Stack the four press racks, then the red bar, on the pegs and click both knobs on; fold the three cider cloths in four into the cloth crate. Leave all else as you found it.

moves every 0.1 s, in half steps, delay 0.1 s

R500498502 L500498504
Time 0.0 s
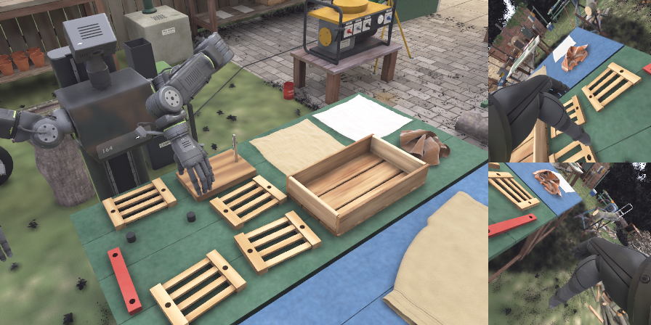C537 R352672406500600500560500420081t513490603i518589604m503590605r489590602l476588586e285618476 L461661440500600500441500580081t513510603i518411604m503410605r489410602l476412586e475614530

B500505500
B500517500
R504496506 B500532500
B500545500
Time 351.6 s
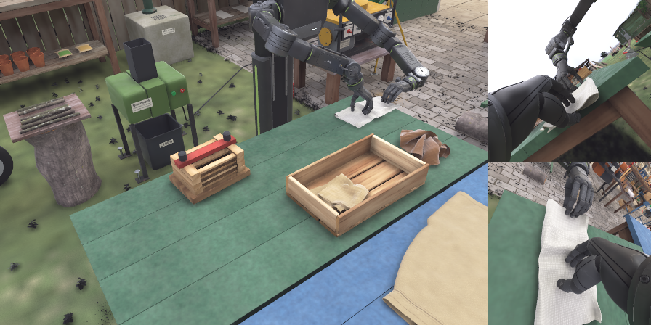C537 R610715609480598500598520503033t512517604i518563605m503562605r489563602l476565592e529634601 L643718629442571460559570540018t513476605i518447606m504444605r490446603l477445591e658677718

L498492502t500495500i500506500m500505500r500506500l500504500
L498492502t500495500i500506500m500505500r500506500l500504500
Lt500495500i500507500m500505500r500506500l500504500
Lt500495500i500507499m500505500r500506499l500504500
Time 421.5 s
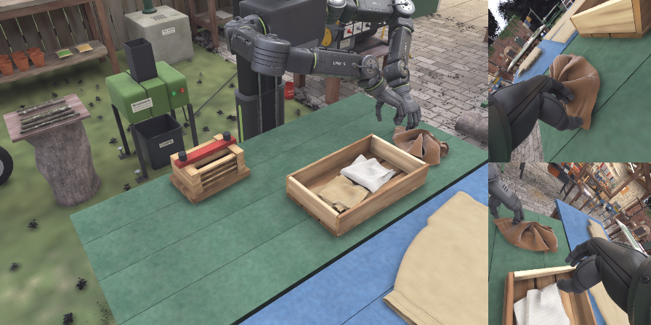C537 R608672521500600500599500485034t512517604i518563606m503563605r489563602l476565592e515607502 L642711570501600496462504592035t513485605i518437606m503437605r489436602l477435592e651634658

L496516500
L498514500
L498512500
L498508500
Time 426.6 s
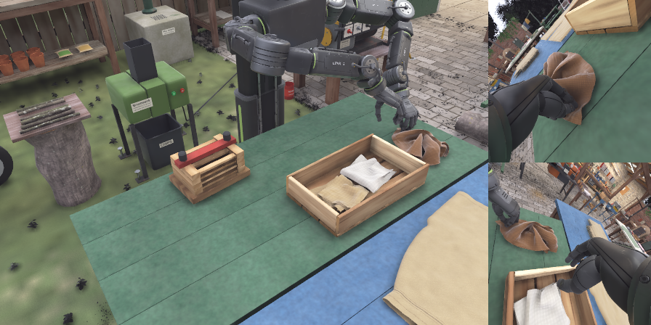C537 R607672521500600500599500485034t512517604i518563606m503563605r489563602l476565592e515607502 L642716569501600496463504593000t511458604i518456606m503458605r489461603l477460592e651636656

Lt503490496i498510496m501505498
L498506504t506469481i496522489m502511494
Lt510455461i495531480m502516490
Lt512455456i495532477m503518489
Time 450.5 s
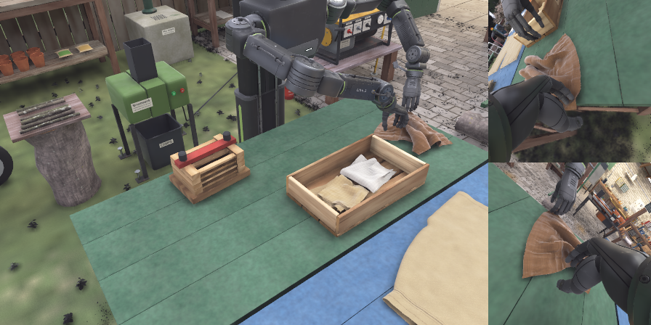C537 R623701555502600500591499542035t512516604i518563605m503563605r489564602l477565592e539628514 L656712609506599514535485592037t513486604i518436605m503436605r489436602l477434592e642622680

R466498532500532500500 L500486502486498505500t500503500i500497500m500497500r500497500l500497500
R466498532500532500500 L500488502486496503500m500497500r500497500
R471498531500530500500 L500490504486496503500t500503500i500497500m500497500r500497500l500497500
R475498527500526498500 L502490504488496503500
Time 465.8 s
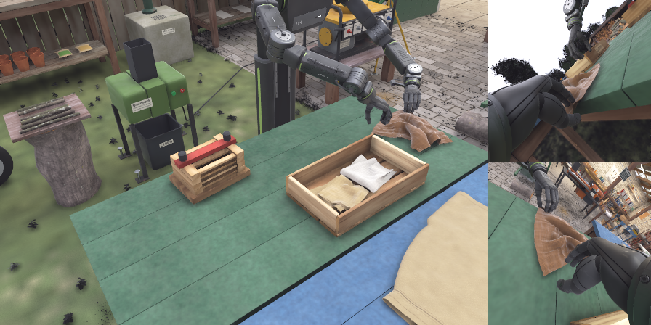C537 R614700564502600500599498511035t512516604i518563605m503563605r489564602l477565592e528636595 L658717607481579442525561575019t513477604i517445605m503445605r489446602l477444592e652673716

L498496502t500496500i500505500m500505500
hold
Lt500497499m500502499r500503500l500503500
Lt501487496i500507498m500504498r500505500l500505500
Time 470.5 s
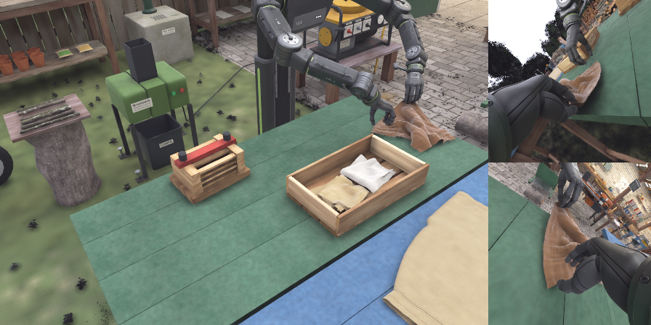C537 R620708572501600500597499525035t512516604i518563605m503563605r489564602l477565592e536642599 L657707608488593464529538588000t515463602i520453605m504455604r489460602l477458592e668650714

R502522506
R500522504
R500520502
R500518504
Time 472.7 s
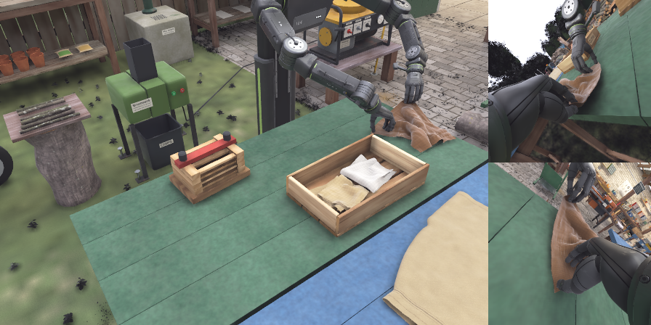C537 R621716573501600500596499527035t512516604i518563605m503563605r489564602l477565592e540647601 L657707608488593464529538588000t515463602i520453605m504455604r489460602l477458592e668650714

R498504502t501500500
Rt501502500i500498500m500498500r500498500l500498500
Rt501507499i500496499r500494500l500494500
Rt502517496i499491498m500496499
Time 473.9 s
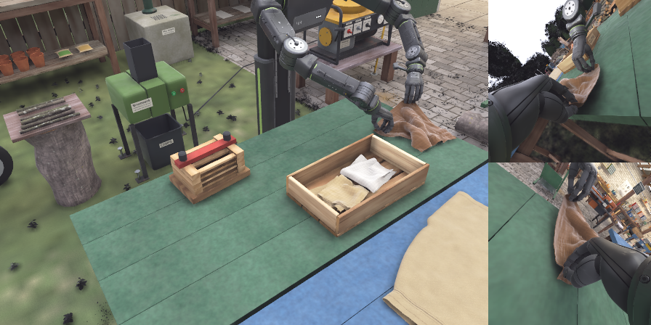C537 R622716573502600500596498527002t514536601i517549604m503553604r489551602l477553592e540647602 L657706608488593464529538588000t515463602i520453605m504455604r489460602l477458592e668650714

R496504502t499495502i501502501r500497500
Rt500496502m500500501r500498500
Rt500494502i500504501m500502501r500501500l500501500
R496504502t500492502i500506501m500503501r500506500l500505500
Rt499489502i500507501m500504501r500508500l500507500
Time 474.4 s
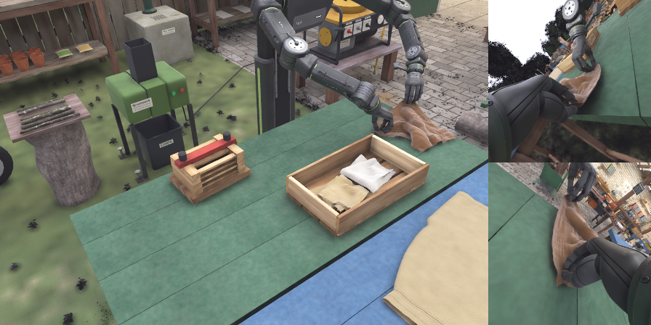C537 R622716573502600500596498527006t513533603i517550604m503552604r489549602l476551592e540647602 L657706608488593464529538588000t515463602i520453605m504455604r489460602l477458592e668650713

Rt499489502i500507501m500504501r500507500l500507500
Rt499489502i500506501m500504501
Ri500502501m500501501r500499500l501500500
R496504502t500497501i500502500r500497500l501497500
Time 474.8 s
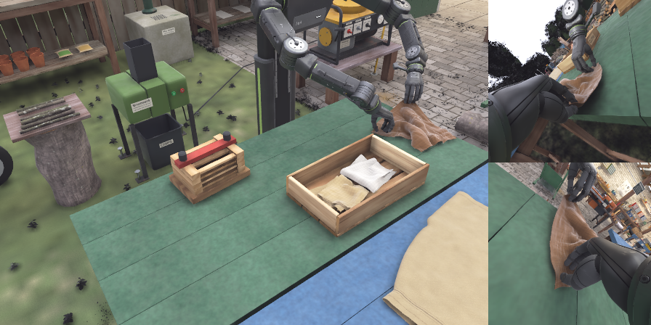C537 R622716573502600500596498527016t513527603i517556605m503556605r489557602l476558592e541647602 L657706608488593464529538588000t515463602i520453605m504455604r489460602l477458592e668650713

Rt501509498i500495499m500497499r500495500l500495500
Rt502519493i500490497m500495498
R496504502t503524490i500488496m500493497
Rt502518492i500491497r500498500l500498500
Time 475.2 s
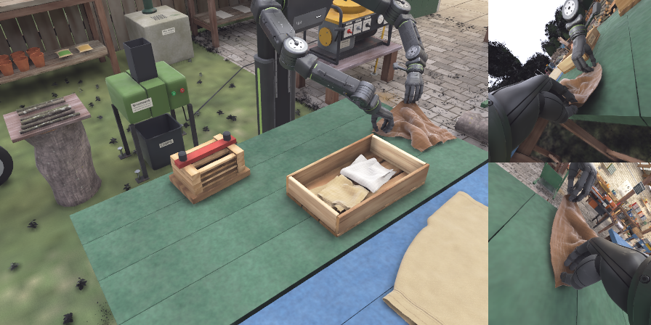C537 R622716573502600500596498527001t514538600i517550603m503552604r489552602l477554592e540647602 L657707608488593464529538588000t515463602i520453605m504455604r489460602l477458592e668650713

Rt501509496i500494498r500498500
Rt501507497i499493498m500498500r500498500l500498500
R498498502t499486506i500506502m500505503r500501500l500501500
Rt500495503i500500501m500502502r500498500l500498500
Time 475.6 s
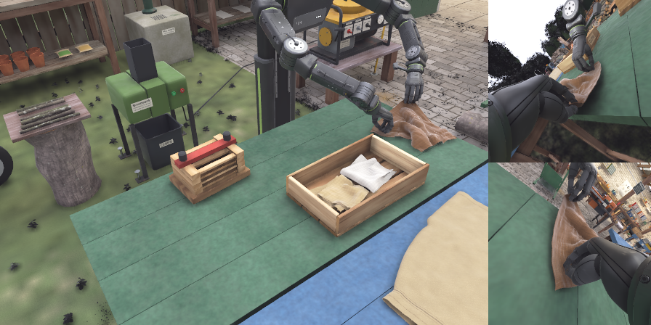C537 R621716573502600500596498527000t513542599i517549603m503549603r489550602l476552592e540647602 L657706608488593464529538588000t515463602i520453605m504455604r489460602l477458592e668650714

Rt502506498i500495499m500498500
Rt503517492i499491497m500495499
Ri499491497r500498500l501498500
Rt499484505i500504502m500504502r500504500l501504500
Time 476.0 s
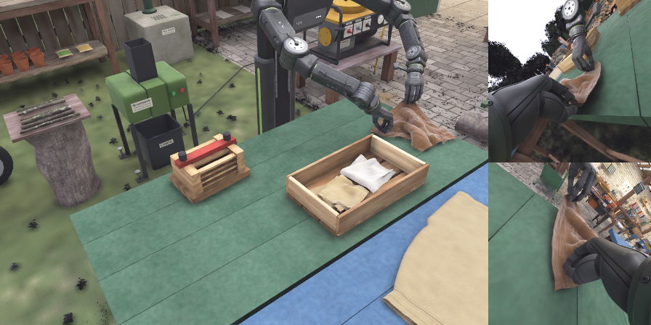C537 R622716573502600500596498527000t513544599i517549604m503547603r489548602l477550592e540647602 L657706608488593464529538588000t515463602i520453605m504455604r489460602l477458592e668650714

Rt500483505i501505502
Rt500488505i501504502m500502502r500500499l500501500
R498496502t500497501i500500501m500500501r500497500l500496500 L498496500
R498492504500502498500t501508498i500497499m500498499r500495500l500494500 L498494502
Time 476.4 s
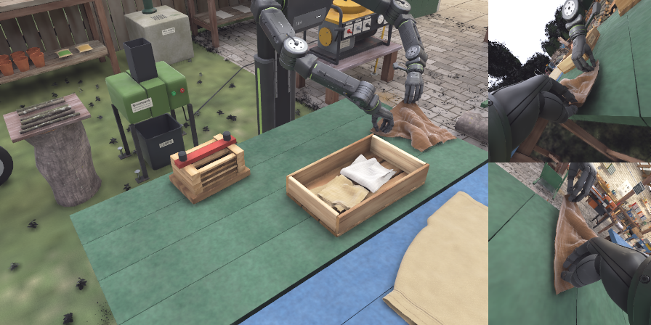C537 R622716573502600500596498527006t513532604i518550605m503550605r489549602l477552592e540647602 L657706608488593464529538588000t515463602i520453605m504455604r489460602l477458592e668650713

R496486504500504496500t501506498m500499499l500497500 L496490502502500500500
R496478504500506494500t500501500i500499500r500501500l500501500 L496486502
R494474508502512490500t499490502i500505501m500504501r500506500l500506500 L494482502502500498500
R493472512503522484500t499491502i500503501m500502501r500504500l500504500 L496480502502500498500
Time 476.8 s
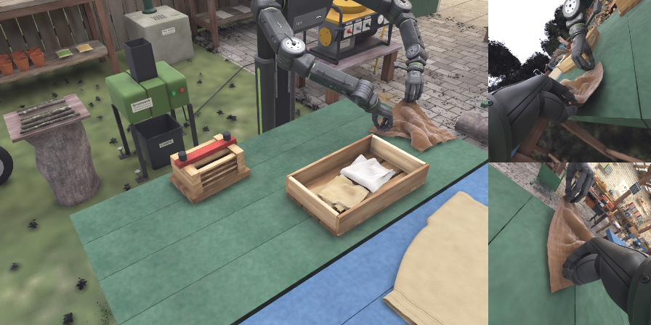C537 R621713574505600501597495523003t513534603i518549605m503549604r489549602l477550592e536646600 L657705608488593465529537588000t515463602i520453605m504455604r489460602l477458592e669648713

R491474518503528478500t500488501i500507500m500507501r500508500l500507500 L496482502502500498500
R491476524503530476500t500497500i500501500m500501500r500501500l500501500 L496482500504500498500
R489482529501530476500t500494500i500505500m500505500r500505500l500506500 L494482500
R490486532501530478500t500499500i500501500m500501500r500501500l500501499 L494482500504500498500
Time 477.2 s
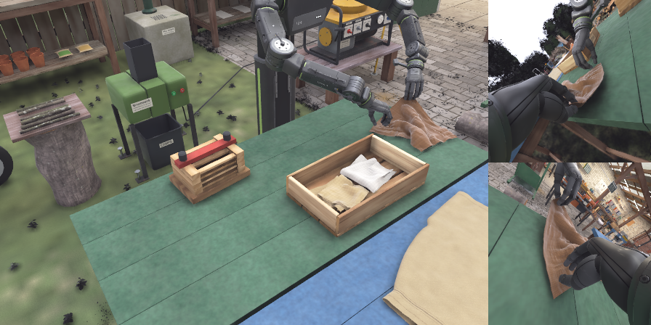C537 R621709577517598500598483506016t513525604i518554605m503554605r489554602l477555592e524645597 L656702608489594467529535589000t515463602i520453605m504455604r489460602l477458592e671644713

R491492530501530480500t500494500i500506500m500506500r500506500l500507499 L496482502504500498500
R490496532501528480500t500495500i500505500m500505500r500505500 L496482502504500498500
R492500538499526480500 L496484500506500498500
R494500542499528480500t500496500i500503500m500503500r500503500l500503500 L494484500506500498500
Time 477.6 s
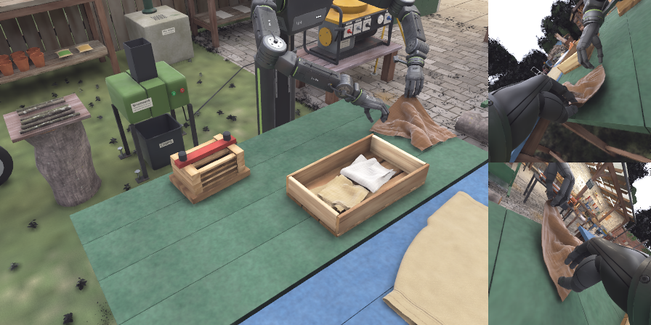C537 R620708582529596496595471490027t512519604i518559605m503560605r489560602l477562591e517643596 L656699608490595469530532590000t515463602i520453605m504455604r489460602l477458592e672640712

R492502536497532480500t500496500i500503500m500503500r500503500l500503500 L494482500506500498500
R489504529495534480500t500497500i500503500r500503500 L494482500506500498500
R489506527493534482500t500497500i500503500m500503500r500503500l500503500 L494482500506500498500
R489510525495532484500 L494486500
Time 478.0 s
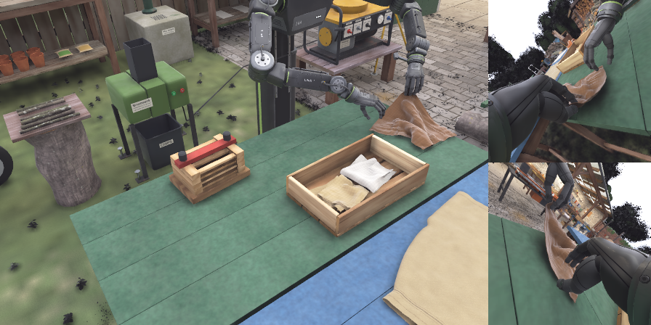C537 R619709588538592488588460474034t512516604i518563605m503563605r489563602l477565591e508663607 L655697608491596473530528591000t515463602i520453605m504455604r489460602l477458592e672637710

R491510522495526486500 L496486500504500498500
R491510518496520490500 L496490502
R495508514496514494500 L496492502
R498504508498508496500
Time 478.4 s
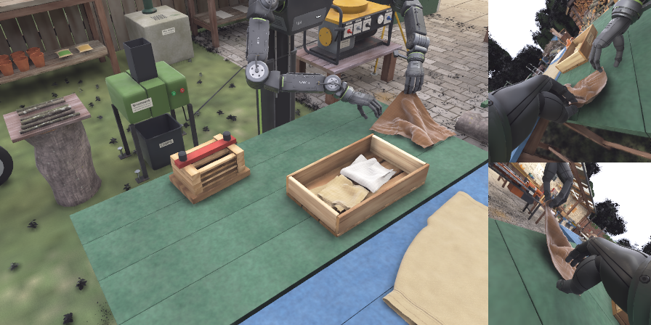C537 R618710591542589481581454464037t512515604i518564605m503564605r489564602l477566591e506674616 L655695608492596475530527592000t515463602i520453605m504455604r489460602l477458592e672635710

hold
R498500502
hold
hold
hold
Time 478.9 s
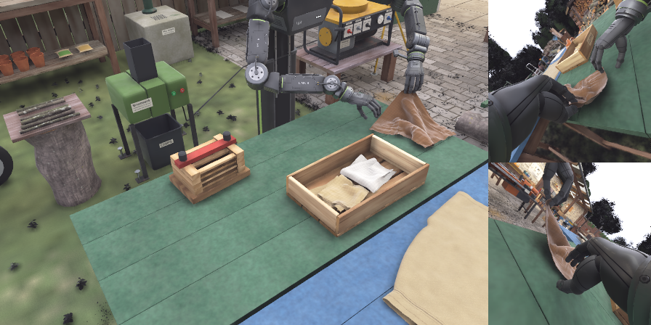C537 R618711591543588480580453462037t512515604i518564605m503564605r489564602l477566591e506675618 L655695607492596475530527592000t515463602i520453605m504455604r489460602l477458592e673635710

hold
hold
L498498504
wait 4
R508498506500504500500t500499500i500501500m500501500r500501500l500501500e510504502
R515498515498508498500t500498500i500502500m500502500r500503500l500502500e519516513
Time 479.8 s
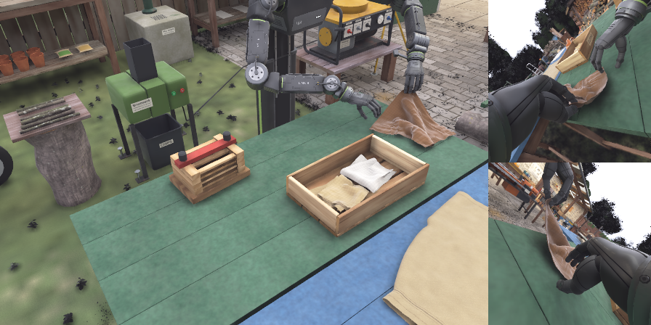C537 R618711591542588480580453462037t512515604i518564605m503564605r489564602l477566591e506675618 L655695608492596475530527592000t515463602i520453605m504455604r489460602l477458592e673635710

R527496521498514496500t500497500i500503500m500503500l500503500e531530529 Le498494494
R533496526496516494500
R537498526496518494500t500497500i500503500m500503500r500502500l500503500
R535498524496520494500r500502500
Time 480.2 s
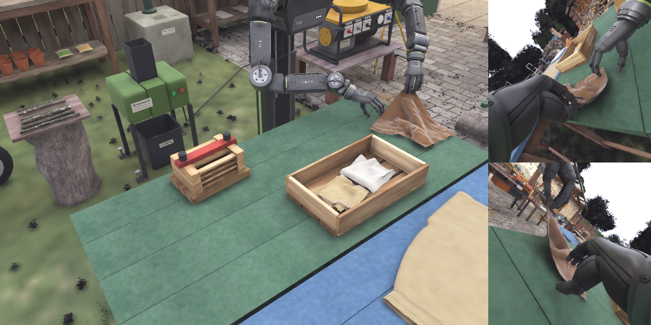C537 R623710595543587475575450456043t512512604i518567605m503567605r489567602l477569591e512681624 L655695608492596475530527592000t515463602i520453605m504455604r489460602l477458592e673634709

R533498522496520494500t500497500i500503500m500503500r500503500l500502500
R531500520496520496500l500502500
R531500514496518496500t500497500i500503500m500502500r500503500l500503500
R532502508496516496500m500502500
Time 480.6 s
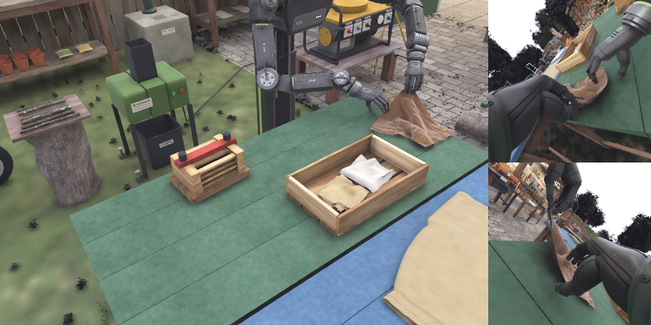C537 R629710598542585468568447449048t512509604i518570605m503570605r489570602l476572591e520686633 L655695608492596475530527592000t515463602i520453605m504455604r489460602l477458592e673634709

R530502499498512496500t501498500i500502500m500502500r500502500l501500501
R526502493498510498500l501501500
R521502485
R517500479498504500500t500499500
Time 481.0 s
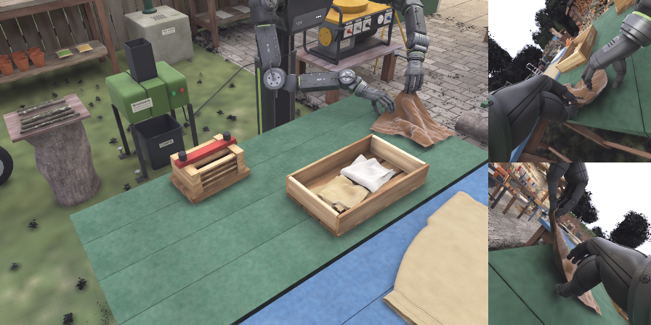C537 R634711596541584465564446445052t513507604i518572605m503572605r489572602l477574592e526688637 L655695608492596475530527592000t515463602i520453605m504455604r489460602l477458592e673634709

R515498475
R513498475
R509498478
R505498484500498500500t500502500i500499500r500498500l500497500
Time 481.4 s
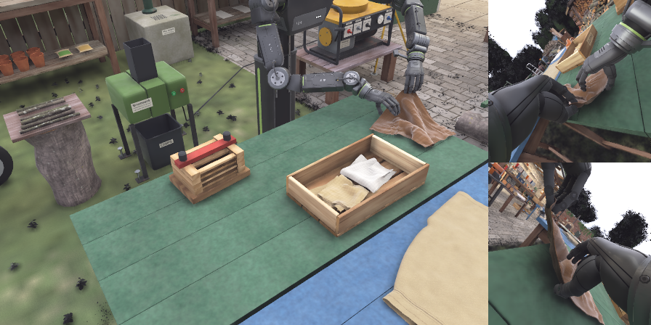C537 R637711592541584464563446445052t513507604i518572605m503572605r489572602l477574591e530686635 L655695608492596475530527592000t515463602i520453605m504455604r489460602l477458592e673634709

R493498486500496500500t500501500m500499500r500499500l500499500
R483500485500492500500m501500500r500498500l500498500
R475500481500492498500t500507500i500496500m500498500r500495500l500495500
R469500476500490498500t500502500i500498500m500498500r500499500l500499500
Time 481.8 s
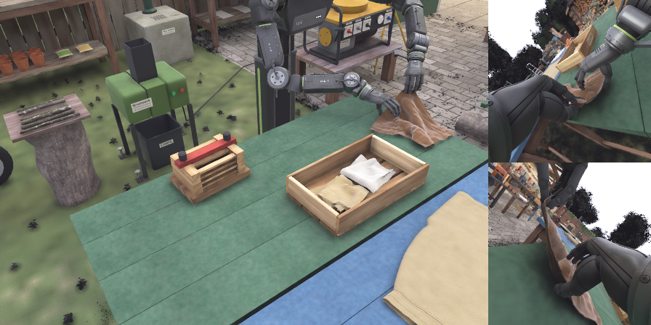C537 R635711589542584466565446447050t513509605i518570605m503571605r489570602l477571592e527685632 L655695608492596475530527592000t515463602i520453605m504455604r489460602l477458592e673633709

R469500476500490500500t500508500i500496500m500497500r500495500l500496500
R469500478500490500500t500499500i500499500r500501500l500501500
R473500479500490500500
R473500479500490500500t500498500m500498500r500501500l500501500
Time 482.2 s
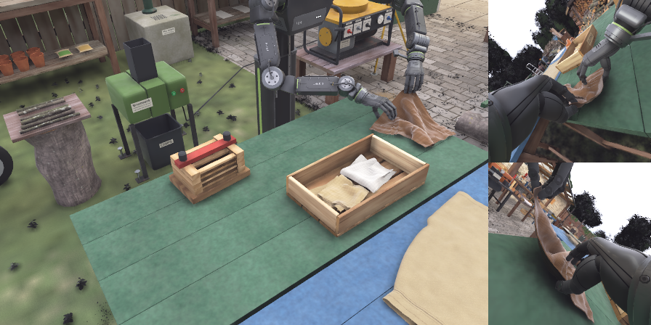C537 R631711585544584468568445451044t513512605i518567605m503569605r489568602l477570592e522683628 L655695608492596475530527592000t515463602i520453605m504455604r489460602l477458592e673634709

R475500479500490500500m500499500
R475500479500490500500t500501500i500499500m500498500r500499500l500499500
R477500479500492500500t500507500i500496500r500494500l500494500
R477500479500492500500t500502500i500498500m500498500r500498500l500498500
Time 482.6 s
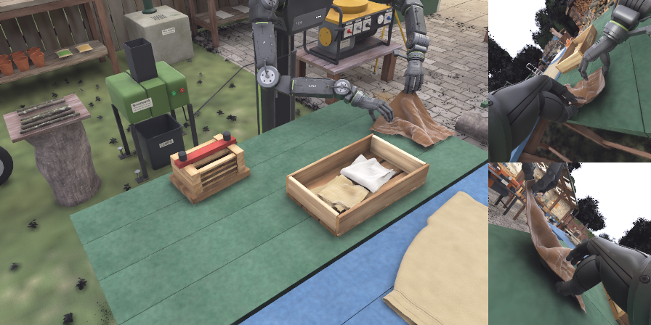C537 R627712581546584471571445455042t513512605i518566605m503567605r489567602l477568592e517680623 L655695608492596475530527592000t515463602i520453605m504455604r489460602l477458592e673634709

R481500483500492500500t500508499i500496500m500497500r500494500l500494500
R485498485500492500500t500498500i500501500m500499500r500501500l500502500
R486498489500494500500i500501500
R490500494
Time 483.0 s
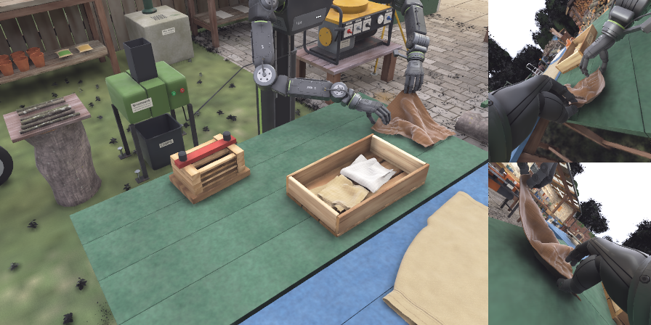C537 R624712579547584473573445458037t513515604i518565605m503565605r489564602l477567592e514677619 L655695608492596475530527592000t515463602i520453605m504455604r489460602l477458592e673634709

R494500496500498500500
hold
hold
hold
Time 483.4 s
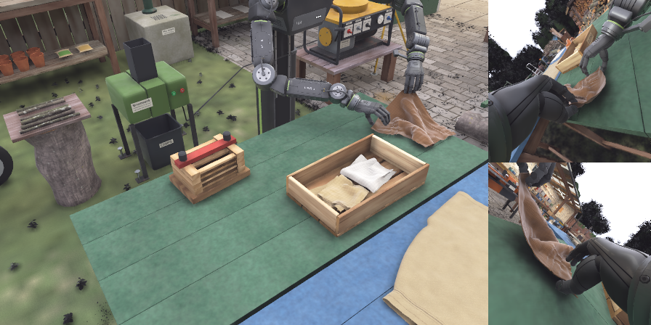C537 R623712578547584473573446459040t513513605i518566605m503565605r489565602l477568592e514677619 L655695608492596475530527592000t515463602i520453605m504455604r489460602l477458592e673633709

R498498494506496508500t500501500r500499500l500498500
R497500486509492516500t500506500i500497500m500498500r500494500l500494500
R495504480515488527500t500503500i500498500r500498500l500498500e518416423
R495506480516490533500t500505500i500497500r500495500l500495500e528406421
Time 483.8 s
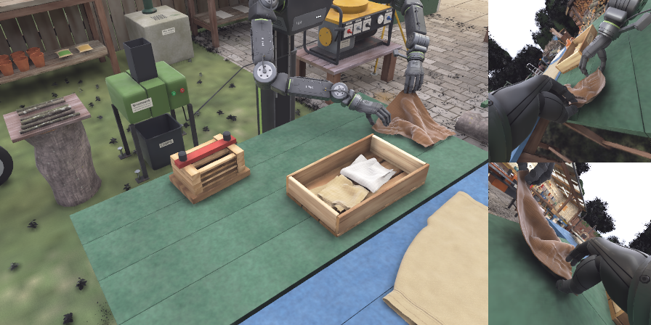C537 R623713576542588479579453460035t513517605i518564605m503564605r489562602l477564592e515670612 L655695608492596475530527592000t515463602i520453605m504455604r489460602l477458592e673633709

R495504484518492537500t501513497i500493499m500495499r500496500l500496500
R496504490516496535500t500504500i500495500m500495500
R494502496513498529500t499502500i500495500m500495500
R494502502509500520500t499500500i500499500m500499500r500497500l500497500
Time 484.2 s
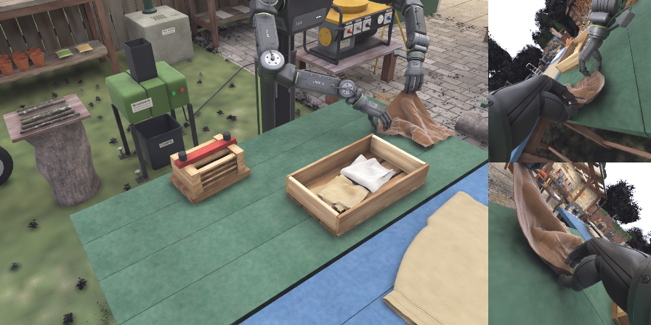C537 R622714574524597489587474459023t513523604i518558605m503559605r489558602l477560592e521656602 L655695608492596475530527592000t515463602i520453605m504455604r489460602l477458592e673633709

R494500504t500511497i500495499m500498499r500496500l500496500
R494500504t500503500i500496500m500495500r500495500l500496500
R492500506500500498500t500501501m500496500r500495500l500495500
R490498506498500494500t500498502i500497501m500496501l500496500
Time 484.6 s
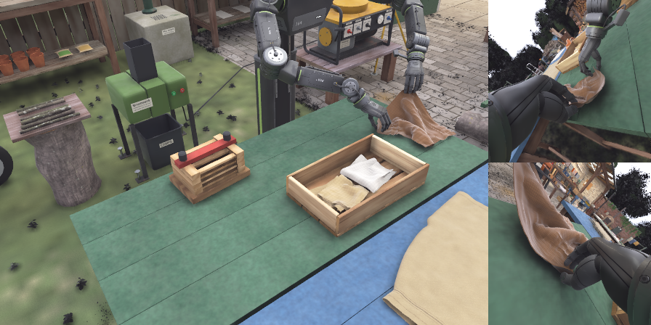C537 R621714575519598491588479458015t513527604i518554605m504555605r489553602l477555592e521655601 L655695608492596475530527592000t515463602i520453605m504455604r489460602l477458592e673633710

Rt500501501i500496500m500495500
R496498504498500496500t500502500i500499500m500499500r500497500l500497500
Rt501511497i500494498m500496499r500496500l500496500
Rt500504499i500498500m500499500r500498500l500497500
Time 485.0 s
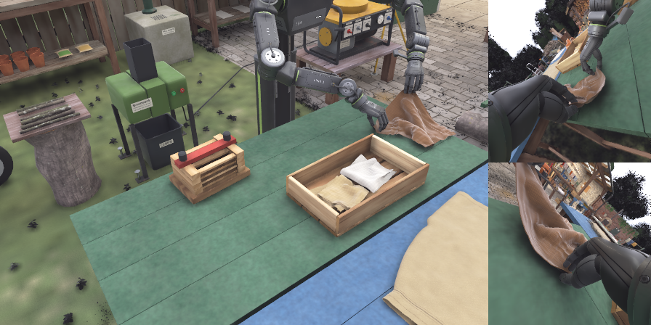C537 R621714575522597490588476459010t513529604i518551605m504552605r489549602l477551592e519656602 L655695608492596475530527592000t515463602i520453605m504455604r489460602l477458592e673633709

Rt501512496i499493498m500496499r500497500l500497500
Rt499495502i500501501m500499501r500502500l500502500
hold
Ri500503501
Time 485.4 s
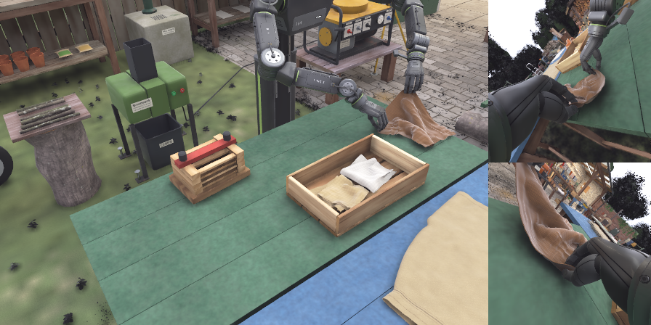C537 R621714575522597490588476459005t513531604i518549605m504549605r489549602l477551592e519656602 L655695608492596475530527592000t515463602i520453605m504455604r489460602l477458592e673633709

Rt500499501i500501501m500499500r500499500l501500500
Rt500506500i500495500m500494500r500494500l500495500
hold
R500496502t500507500i500493500m500494500r500494500l500495500
